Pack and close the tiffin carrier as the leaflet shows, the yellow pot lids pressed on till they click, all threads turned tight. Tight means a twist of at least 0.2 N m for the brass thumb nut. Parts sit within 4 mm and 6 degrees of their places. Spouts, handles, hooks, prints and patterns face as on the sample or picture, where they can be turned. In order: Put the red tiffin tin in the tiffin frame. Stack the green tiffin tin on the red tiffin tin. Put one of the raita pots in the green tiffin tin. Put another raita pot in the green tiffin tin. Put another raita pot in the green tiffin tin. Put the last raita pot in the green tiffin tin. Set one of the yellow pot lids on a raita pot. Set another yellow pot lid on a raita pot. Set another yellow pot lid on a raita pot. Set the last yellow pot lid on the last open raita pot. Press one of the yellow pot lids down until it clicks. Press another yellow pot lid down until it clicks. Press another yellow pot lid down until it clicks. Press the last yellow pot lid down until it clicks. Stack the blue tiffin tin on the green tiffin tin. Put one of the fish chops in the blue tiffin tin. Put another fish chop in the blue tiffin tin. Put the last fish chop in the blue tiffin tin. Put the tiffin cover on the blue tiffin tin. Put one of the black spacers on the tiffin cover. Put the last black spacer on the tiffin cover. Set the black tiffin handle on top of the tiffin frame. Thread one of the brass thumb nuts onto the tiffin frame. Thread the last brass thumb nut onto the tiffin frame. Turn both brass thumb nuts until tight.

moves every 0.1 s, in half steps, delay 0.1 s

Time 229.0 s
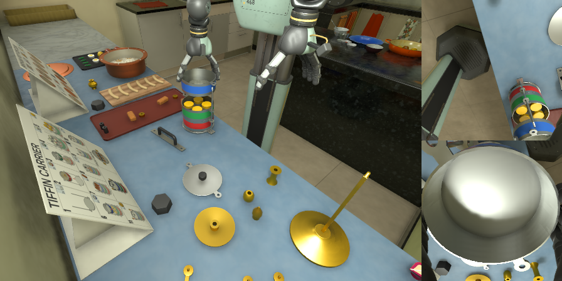C542 R493587448498600500595502532126t500421643i523569647m500574645r477569647e448481495 L555563390500600500406500467126t500585639i523416640m500416640r477416640e627470394

R501510502
R502508504
R499506503
R499504503
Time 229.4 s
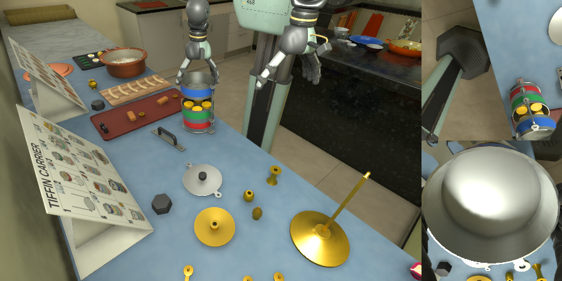C542 R492590447498600500595502532126t500421643i523569647m500574645r477570647e448483493 L556563390500600500406500467126t500585639i523416640m500416640r477416640e627470394

hold
hold
R502498504
hold
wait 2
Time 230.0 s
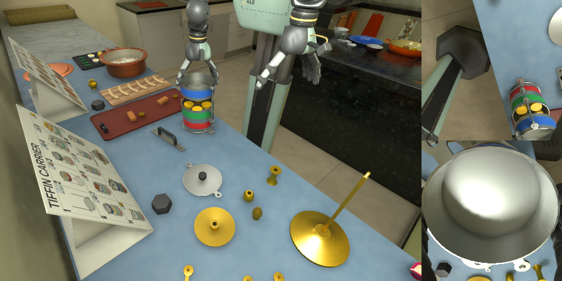C542 R492590447498600500595502532126t500421643i523569647m500574645r477570647e448484493 L556563390500600500406500467126t500586639i523416640m500416640r477416640e627470394

R501508502e503500494
R501518502
R499532503
R500540504
